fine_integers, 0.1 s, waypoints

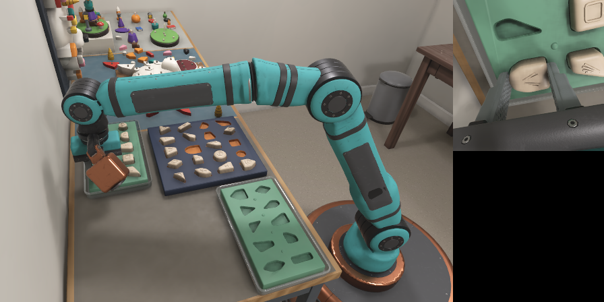R 900 -209 43, 0 0 -100, -100 -2 0, 43. Base. Camera 824 493 673, -27 -72 -64, -95 31 6
90006,-20889,4337,22376,-22002,19,4342,0,0,0

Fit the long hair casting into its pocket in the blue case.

90047,-20936,4394,22376,-22013,-45,3355,67,-81,6
